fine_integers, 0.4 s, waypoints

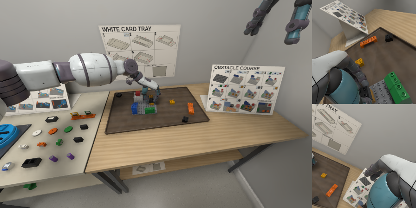R 600 -296 468, 0 0 -100, 100 0 0, 119, tips 21 -14 152, 30 130 154, 6 130 155. L 803 51 60, 0 -2 -100, -18 98 -2, 26, tips 21 -32 153, 30 -77 155, 6 -80 154. Base. Head 2 41. Camera 245 3 507, 75 2 -66, 3 -100 0
60029,-29580,46763,-22209,-22220,2,11900,2128,-1358,15191,2995,12958,15361,574,13026,15451,80267,5069,5963,2808,-31239,293,2600,2093,-3236,15286,3027,-7746,15482,569,-8007,15414,0,0,0,315,7202

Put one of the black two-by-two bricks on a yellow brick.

60059,-29634,46750,-22209,-22218,3,11900,2124,-1353,15192,2996,12954,15362,572,13022,15453,80471,4848,5600,2774,-31240,245,1121,2477,-5943,14484,2953,-5980,14876,591,-7298,15159,1,50,3,308,7201
